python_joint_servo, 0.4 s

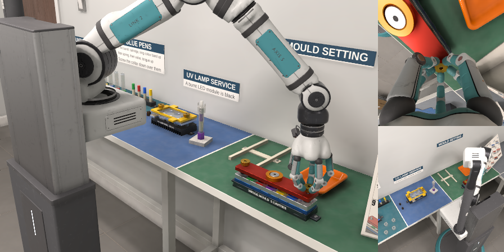R joints 55 48 88 -3 40 36, 406 -508 94, 1 -8 -100, 2 -100 8, 25, tips 0 -18 145, 18 -6 145, 13 17 146, -14 17 145, -19 -7 145. Torso joints 737. Base. Camera -470 -944 633, 64 67 -37, 72 -69 1
arm.servo_j([0.957, 0.840, 1.538, -0.061, 0.698, 0.635])
arm.gripper.move(0.025)
arm.move_thumb(0.000, -0.018, 0.145)
arm.move_index(0.018, -0.006, 0.145)
arm.move_middle(0.013, 0.017, 0.146)
arm.move_ring(-0.014, 0.017, 0.145)
arm.move_little(-0.019, -0.007, 0.145)
torso.move(0.737)
base.move(0.000, 0.000, 0.000)

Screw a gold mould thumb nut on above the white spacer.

arm.servo_j([0.943, 0.870, 1.482, -0.106, 0.770, 1.471])
arm.gripper.move(0.010)
arm.move_thumb(0.000, -0.013, 0.143)
arm.move_index(0.008, -0.001, 0.139)
arm.move_middle(0.001, 0.008, 0.139)
arm.move_ring(-0.004, 0.004, 0.137)
arm.move_little(-0.007, -0.001, 0.138)
